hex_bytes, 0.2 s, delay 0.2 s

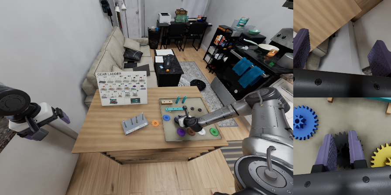R 257 715 381, -30 71 64, 91 0 42, 22. L -378 374 161, 0 100 0, -77 0 -64, 94. Base. Head -40 50. Camera 750, 0 77 64, 100 0 0

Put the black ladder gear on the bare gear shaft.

8897C6784800800800FFF800800800800800800000800800800800800
